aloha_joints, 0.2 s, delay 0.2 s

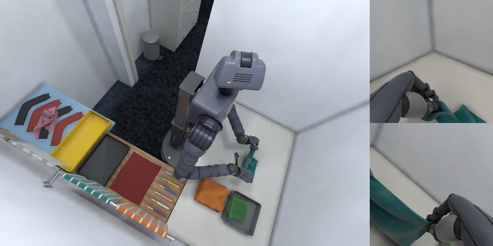R joints 0 27 -33 108 -2 -40 33, 483 -119 929, 28 13 -95, 92 25 31, 0, tips 15 42 124, 22 51 126, 6 50 125, -12 47 122, -27 49 109. L joints 3 8 -46 99 -43 -87 123, 468 103 924, 52 -13 -85, -36 -93 -8, 0, tips 13 -41 125, 22 -55 127, 2 -52 126, -13 -47 122, -28 -49 109. Torso joints 890. Base. Camera 48 -497 2085, -10 38 -92, 85 51 12
[0.054, 0.148, -0.796, 1.737, -0.744, -1.527, 2.153, 0.00, 0.013, -0.041, 0.125, 0.022, -0.055, 0.127, 0.002, -0.052, 0.126, -0.013, -0.047, 0.122, -0.028, -0.049, 0.109, -0.006, 0.479, -0.582, 1.881, -0.029, -0.706, 0.582, 0.00, 0.015, 0.042, 0.124, 0.022, 0.051, 0.126, 0.006, 0.050, 0.125, -0.012, 0.047, 0.122, -0.027, 0.049, 0.109, 0.890, 0.000, 0.000, 0.000]

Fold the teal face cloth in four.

[-0.024, 0.151, -0.818, 1.704, -0.781, -1.497, 2.264, 0.00, 0.022, -0.088, 0.095, 0.019, -0.025, 0.111, 0.005, -0.038, 0.118, -0.013, -0.047, 0.121, -0.028, -0.049, 0.109, -0.155, 0.438, -0.550, 1.846, -0.217, -0.576, 0.647, 0.00, 0.022, 0.087, 0.095, 0.018, 0.023, 0.111, 0.005, 0.037, 0.118, -0.012, 0.047, 0.122, -0.027, 0.049, 0.109, 0.890, 0.000, 0.000, 0.000]
